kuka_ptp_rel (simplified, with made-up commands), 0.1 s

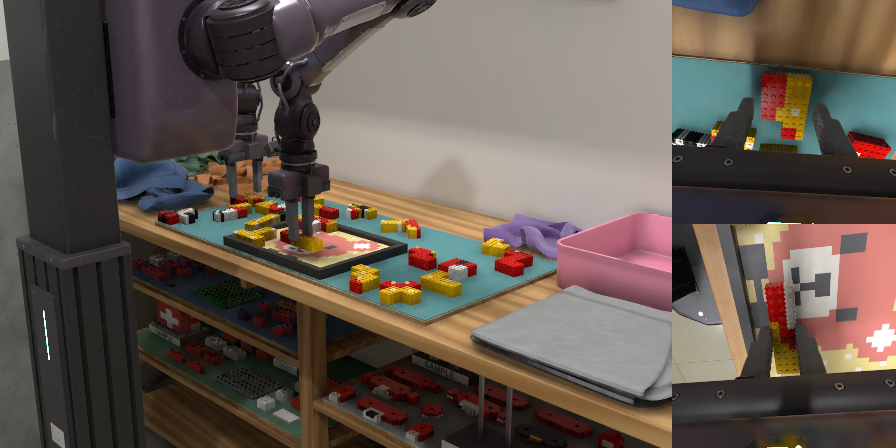R joints 106 9 -124 118 -55 0 -75, 325 -21 65, 0 0 -100, 100 -1 0, 22. L joints 90 59 -110 85 -70 1 27, 494 377 48, 0 0 -100, 100 0 0, 58. Torso joints 721. Base. Camera -691 -1253 538, 64 72 -28, 74 -67 -2

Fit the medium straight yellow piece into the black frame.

R: PTP_REL {A1 -0.63, A2 -0.25, A3 -0.47, A4 -0.44, A5 0.33, A6 -0.55, A7 -0.24}
R: GRIP(0.0)
L: PTP_REL {A1 -0.47, A2 -0.16, A3 -0.06, A4 -0.23, A5 0.48, A6 -0.13, A7 -0.04}
